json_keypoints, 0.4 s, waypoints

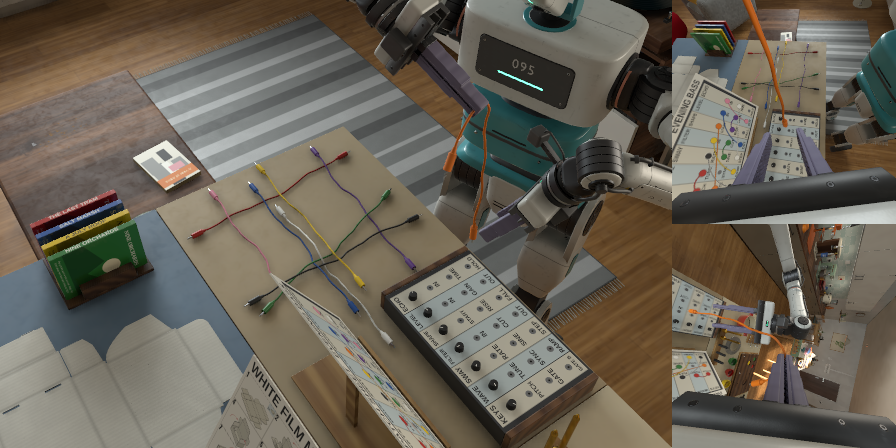R 521 85 629, 5 89 -45, 2 45 89, 2. L 474 143 365, -3 -50 -87, -100 5 0, 45. Base. Camera 1320 452 1325, -53 -41 -75, -62 79 0
{"right": {"points": [514.4, -21.4, 683.3, 520.5, 80.4, 619.2, 521.1, 90.4, 639.0]}, "left": {"points": [477.1, 202.8, 468.9, 441.3, 144.5, 365.0, 506.5, 140.9, 365.1]}, "base": [0.0, 0.0, 0.000]}

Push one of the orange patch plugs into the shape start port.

{"right": {"points": [514.4, -21.8, 683.5, 520.5, 80.5, 620.3, 521.0, 89.6, 638.1]}, "left": {"points": [477.2, 202.8, 468.8, 441.3, 144.5, 365.0, 506.6, 140.9, 365.0]}}
